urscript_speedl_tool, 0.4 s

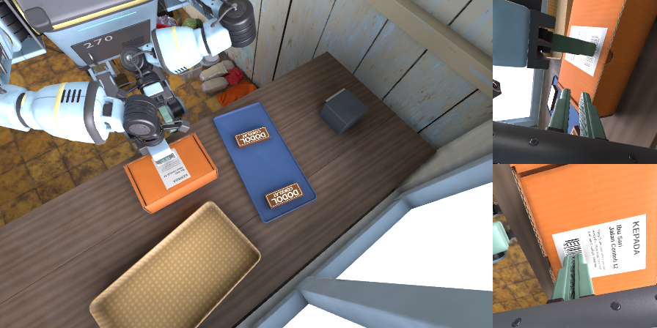R -205 676 313, 0 100 -1, 53 -1 -85, 3. L -183 641 395, 46 47 -75, -25 88 40, 14. Base. Camera 764, 6 91 40, 100 -7 0

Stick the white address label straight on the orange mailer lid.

speedl(in_tool([0.000, -0.006, -0.001, 0.00, 0.00, 0.00]), a=5) # right
rq_move(240) # right
speedl(in_tool([-0.009, -0.007, -0.004, -0.03, 0.00, 0.00]), a=5) # left
rq_move(223) # left
set_base([0.000, 0.000, 0.000])
